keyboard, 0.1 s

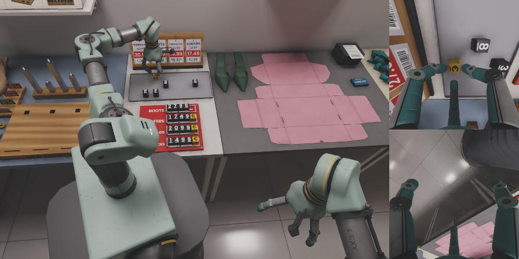R 287 660 185, 0 100 0, -39 0 92, 142, tips 0 -82 147, 71 41 147, -71 41 147. L -167 855 938, 0 100 0, 56 0 -83, 35, tips 0 25 146, 22 -13 146, -22 -13 147. Base. Camera 915, 3 83 56, 100 -4 0

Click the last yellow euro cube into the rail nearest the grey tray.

L> f8
